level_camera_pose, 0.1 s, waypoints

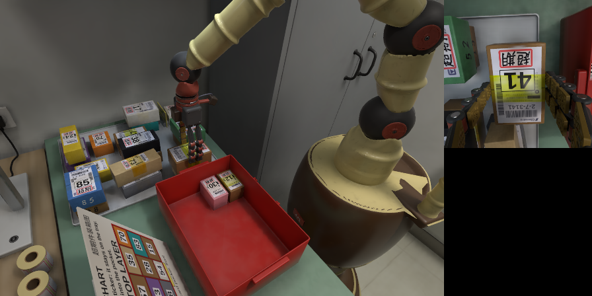R -80 559 651, 0 100 0, 50 0 -86, 80. Base. Camera 672, 3 65 76, 100 -5 0
R480640413500600500550500414080 B500500500

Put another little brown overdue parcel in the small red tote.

R480628412500600500551500414074
